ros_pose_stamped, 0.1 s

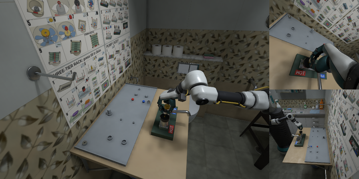R 460 -475 162, 0 0 -100, 87 -50 0, 16, tips 16 30 124, 25 61 126, 7 61 125, -10 43 56, -22 41 51. Base. Camera 560 57 638, 9 -83 -55, -100 -8 -3
pose: {position: {x: 0.4600, y: -0.4746, z: 0.1622}, orientation: {x: -0.865, y: -0.502, z: -0.002, w: 0.001}}
gripper: {position: 0.0162}
thumb: {thumb_x: 0.0155, thumb_y: 0.0300, thumb_z: 0.1243}
index: {index_x: 0.0246, index_y: 0.0612, index_z: 0.1260}
middle: {middle_x: 0.0066, middle_y: 0.0613, middle_z: 0.1251}
ring: {ring_x: -0.0103, ring_y: 0.0426, ring_z: 0.0560}
little: {little_x: -0.0220, little_y: 0.0415, little_z: 0.0508}
base: {forward: 0.0000, left: 0.0000, turn_left: 0.000}

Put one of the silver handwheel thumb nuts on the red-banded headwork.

pose: {position: {x: 0.4598, y: -0.4747, z: 0.1626}, orientation: {x: -0.820, y: -0.572, z: -0.002, w: 0.002}}
gripper: {position: 0.0015}
thumb: {thumb_x: 0.0173, thumb_y: 0.0427, thumb_z: 0.1205}
index: {index_x: 0.0224, index_y: 0.0542, index_z: 0.1237}
middle: {middle_x: 0.0064, middle_y: 0.0562, middle_z: 0.1231}
ring: {ring_x: -0.0106, ring_y: 0.0422, ring_z: 0.0558}
little: {little_x: -0.0217, little_y: 0.0415, little_z: 0.0507}
base: {forward: 0.0001, left: -0.0002, turn_left: 0.000}
